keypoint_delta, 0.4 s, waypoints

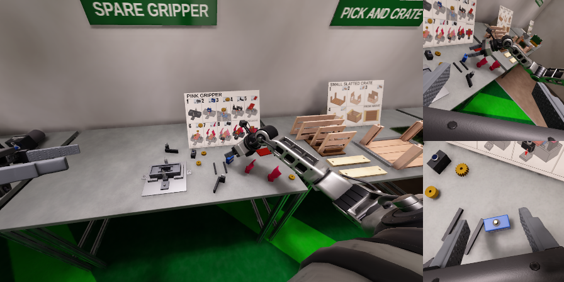R 99 448 497, -45 77 45, 71 0 70, 66. L -274 184 192, 81 20 55, 59 -37 -72, 110. Base. Camera 525, 0 61 79, 100 0 0

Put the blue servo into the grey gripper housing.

R493534505501501502502501500 L500500500 B500500500
